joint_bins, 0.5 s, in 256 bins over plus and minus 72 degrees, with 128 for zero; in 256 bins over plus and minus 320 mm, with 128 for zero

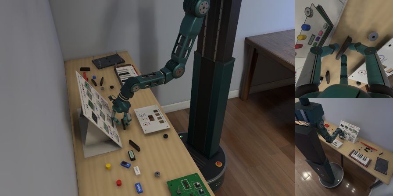R joints 8 15 81 -12 -57 -162, 526 -83 29, 0 -1 -100, -92 39 0, 31, tips 0 -23 153, 20 12 153, -21 12 153. Torso joints 756. Base. Camera 1091 861 954, -50 -64 -58, -77 64 -3

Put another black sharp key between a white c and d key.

128 128 128 128 128 128 23 128 131 127 125 126 127 132 126 127 128 128 128 128
